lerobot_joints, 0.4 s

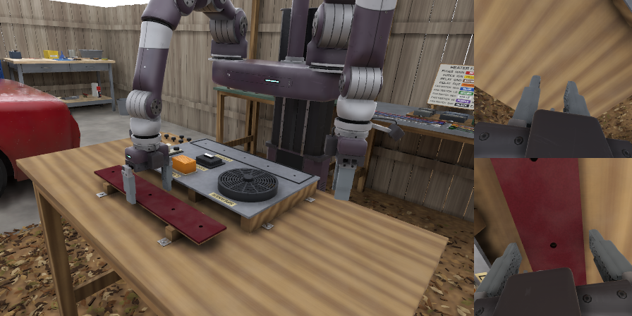R joints -18 62 26 74 0 19 -72, 462 -61 48, -1 0 -100, 100 0 -1, 94. L joints 40 18 57 106 -1 -2 -97, 247 346 132, 0 0 -100, -85 -53 0, 35. Torso joints 896. Base. Camera 838 573 413, -70 -63 -35, -68 73 5
{"right_j1.pos": -17.7, "right_j2.pos": 61.8, "right_j3.pos": 25.6, "right_j4.pos": 73.5, "right_j5.pos": -0.4, "right_j6.pos": 19.2, "right_j7.pos": -71.8, "right_grip.pos": 100, "left_j1.pos": 40.1, "left_j2.pos": 18.3, "left_j3.pos": 56.7, "left_j4.pos": 106.2, "left_j5.pos": -1.2, "left_j6.pos": -1.5, "left_j7.pos": -97.1, "left_grip.pos": 37, "t1.pos": 896.1, "forward.pos": 0.0, "left.pos": 0.0, "turn_left.pos": 0.0}

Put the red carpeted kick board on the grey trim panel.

{"right_j1.pos": -17.8, "right_j2.pos": 62.3, "right_j3.pos": 25.5, "right_j4.pos": 73.2, "right_j5.pos": -0.5, "right_j6.pos": 19.3, "right_j7.pos": -71.6, "right_grip.pos": 57, "left_j1.pos": 40.1, "left_j2.pos": 18.3, "left_j3.pos": 56.7, "left_j4.pos": 106.2, "left_j5.pos": -1.2, "left_j6.pos": -1.5, "left_j7.pos": -97.1, "left_grip.pos": 37, "t1.pos": 896.1, "forward.pos": 0.0, "left.pos": 0.0, "turn_left.pos": 0.0}
